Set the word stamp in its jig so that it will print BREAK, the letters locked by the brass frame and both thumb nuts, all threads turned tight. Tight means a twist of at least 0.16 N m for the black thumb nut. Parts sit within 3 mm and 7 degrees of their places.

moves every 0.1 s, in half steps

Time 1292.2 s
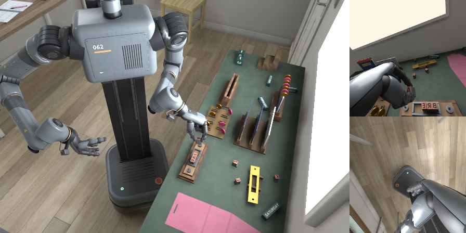C548 R421720409587540530456589510096t517487622i529606623m506607625r482607621e330667453 L525712415513594469401513498003t517468623i525441625m506455563r486458556e499691517

L498500500 B500500468
hold
R504500499 L504502501
hold
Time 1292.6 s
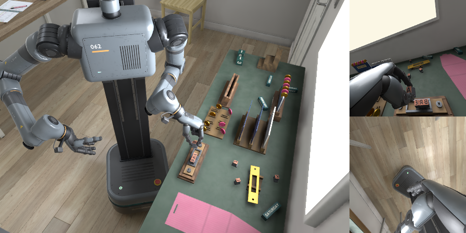C548 R419720410588540527456589512096t517487622i529606623m506607625r482607621e328667460 L522712412512594469401513502003t517468623i525441625m506455563r486458556e501691514

hold
hold
hold
hold
L500500498
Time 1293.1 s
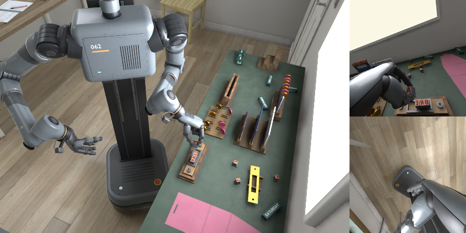C548 R419720410588540527456589512096t517487622i529606623m506607625r482607621e329667459 L522712412512594468401513502003t517468623i525441625m506455563r486458556e501691514

L492498492500504502500
L484496483502506502500
L481498480500508500500
L481502480498508500500
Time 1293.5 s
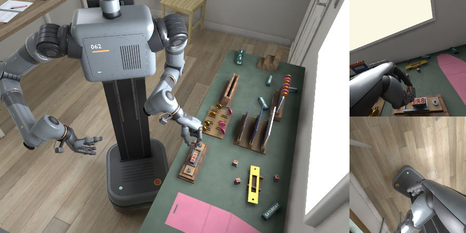C548 R419720410588540527456589512096t517487622i529606623m506607625r482607621e329667459 L520711409510594469401512506003t517468623i525441625m506455563r486458556e501693512

L489502488
hold
L500500500
hold
B500500502
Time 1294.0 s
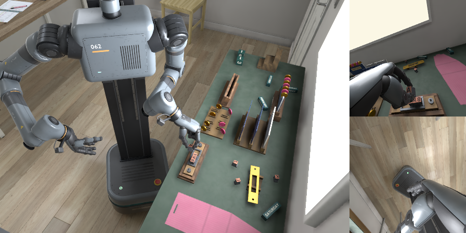C548 R419720410588540527456589512096t517487622i529606623m506607625r482607621e329667459 L518712407509594468401512508003t517468623i525441625m506455563r486458556e501693510

B500500512
B500500529
R502500500 L502500502 B500500545
B500500552
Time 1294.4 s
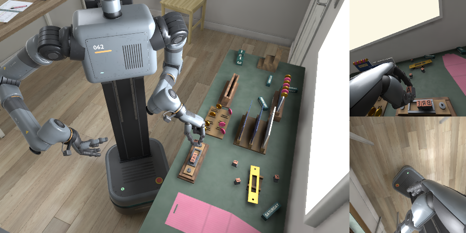C548 R426720408585540535455589507096t517487622i529606623m506607625r482607621e331667451 L525712415512594469401512498003t517468623i525441625m506455563r486458556e499693515

B500500547
B500500531
B500500511
L496500499
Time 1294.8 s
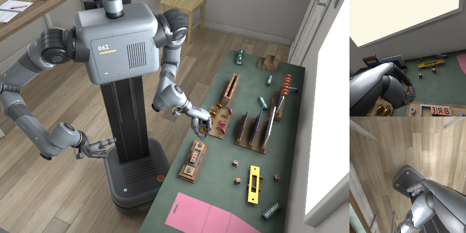C548 R433720407581540542455589504096t517487622i529606623m506607625r482607621e335667440 L531712422514594470401512490003t517468623i525441625m506455563r486458556e495693521

L498500498
hold
hold
hold
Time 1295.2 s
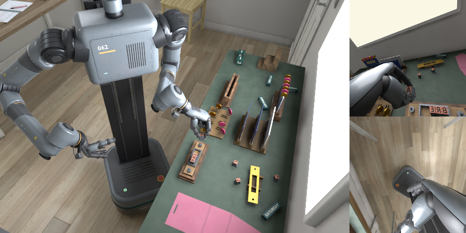C548 R432720407582540542455589504096t517487622i529606623m506607625r482607621e335667440 L530712422514594470401512491003t517468623i525441625m506455563r486458556e495693520

hold
L500500502
L507498511502496500500
L513496520502494500500
L516498523500492500500
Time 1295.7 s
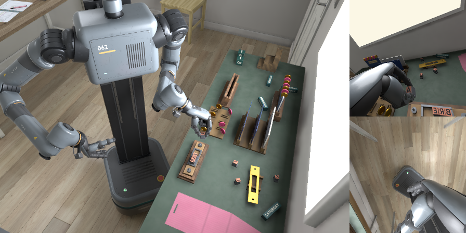C548 R432720407582540542455589504096t517487622i529606623m506607625r482607621e335667440 L532711424515594471401512488003t517468623i525441625m506455563r486458556e495693521

L514502524500492498500
L510502516
hold
hold
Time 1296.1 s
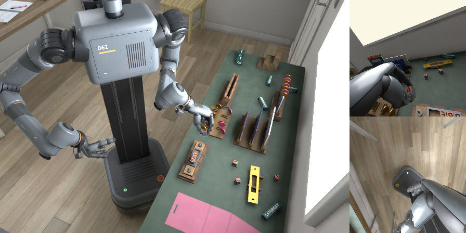C548 R432720407582540542455589504096t517487622i529606623m506607625r482607621e335667440 L534712427517594471402513485003t517468623i525441625m506455563r486458556e494691524

hold
B500500495
B500500480
L498500498 B500500462
R498500500 B500500449
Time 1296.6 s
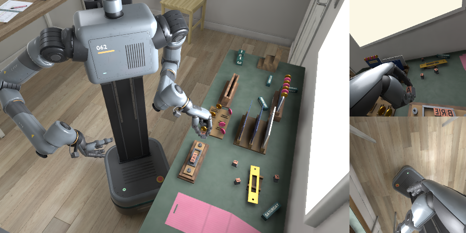C548 R428720408584540537455589506096t517487622i529606623m506607625r482607621e332667446 L531712422515594470401513490003t517468623i525441625m506455563r486458556e496691521

B500500449
R498500500 B500500460
B500500479
hold
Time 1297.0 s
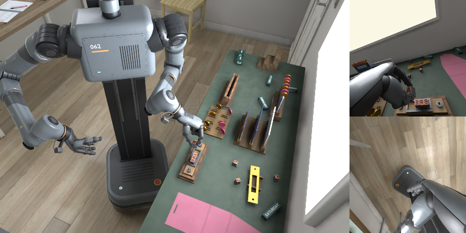C548 R418720410588540527456589512096t517487622i529606623m506607625r482607621e328667460 L522712412512594469401513503003t517468623i525441625m506455563r486458556e500691514

R504500499 L504500501
hold
hold
L498500500
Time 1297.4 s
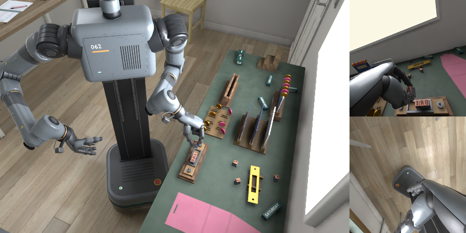C548 R419720410588540527456589512096t517487622i529606623m506607625r482607621e329667459 L522712412512594469401513502003t517468623i525441625m506455563r486458556e500691514

hold
hold
L500500498
L492498492500504502500e508504490
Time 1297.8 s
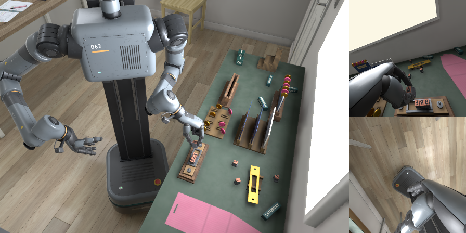C548 R419720410588540527456589512096t517487622i529606623m506607625r482607621e329667459 L522712412511594469401513502003t517468623i525441625m506455563r486458556e500691514

L484496483500506502500e516508482
L481498480500508500500e514508480
L483502479498508500500
L489502488
